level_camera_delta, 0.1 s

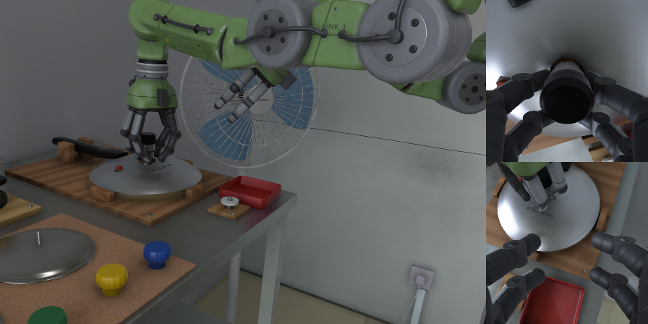R -14 157 863, -64 77 9, 14 0 99, 44, tips 18 -30 147, 18 29 147, -18 29 147, -18 -30 146. L -163 256 831, 0 100 0, 80 0 60, 22, tips 18 19 148, 18 -20 148, -18 -13 146, -18 13 146. Base. Camera 321, 2 30 95, 100 -8 0

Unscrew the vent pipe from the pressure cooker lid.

R500500500500500500501t500500500i500500500m500500500r500500500 L501501501500486500482t500468480i500545468m500538472r500462472 B500500500
